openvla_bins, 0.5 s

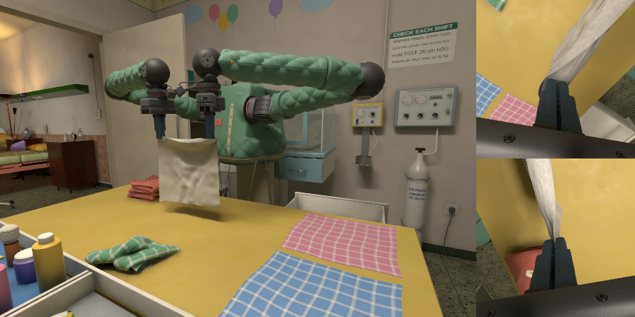R -266 -79 826, 2 99 16, -50 15 -85, 2. L -83 -66 722, 2 99 16, 12 -16 98, 2. Base. Camera 1143, -2 -99 -16

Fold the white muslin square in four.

106 145 91 128 128 128 0 106 145 91 128 128 128 0 128 128 128
